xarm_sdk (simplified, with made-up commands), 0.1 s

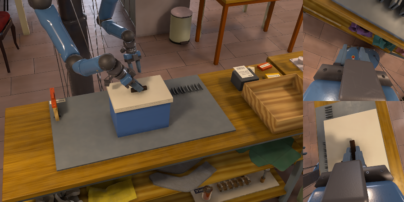R 649 23 232, 18 62 -77, 96 -26 1, 16. L 287 215 32, 39 0 -92, 0 -100 0, 40. Base. Camera 1709 -607 1200, -63 42 -65, 54 84 2
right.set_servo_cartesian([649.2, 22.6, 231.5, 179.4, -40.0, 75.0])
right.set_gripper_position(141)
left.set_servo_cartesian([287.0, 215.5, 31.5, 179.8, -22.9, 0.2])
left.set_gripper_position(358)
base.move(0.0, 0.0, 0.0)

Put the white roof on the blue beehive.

right.set_servo_cartesian([648.4, 22.5, 226.2, 179.4, -40.0, 75.0])
right.set_gripper_position(0)
left.set_servo_cartesian([286.7, 215.4, 31.7, 179.8, -23.0, 0.2])
base.move(-0.2, -0.1, 0.0)
